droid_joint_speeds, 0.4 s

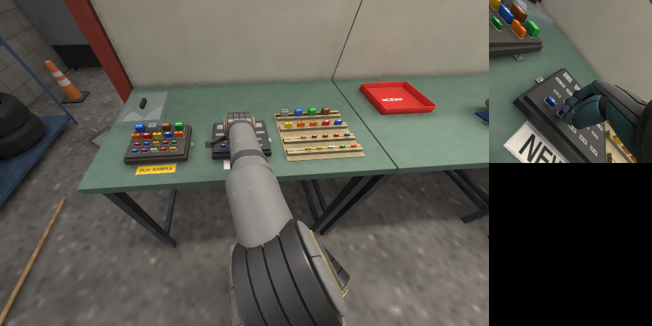R joints 61 -27 74 118 29 30 -2, 462 157 54, 9 1 -100, 99 5 9, 0, tips 12 33 104, 20 45 105, 5 44 105. Torso joints 403. Base. Camera 14 153 505, 62 -5 -78, -8 -100 0

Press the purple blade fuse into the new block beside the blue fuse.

[0.04, 0.02, 0.08, 0.06, 0.01, -0.10, 0.00, 1.00, 0.010, 0.033, -0.033, -0.006, -0.021, -0.010, -0.001, -0.018, -0.016, -0.001, 0.000, 0.000, 0.000]
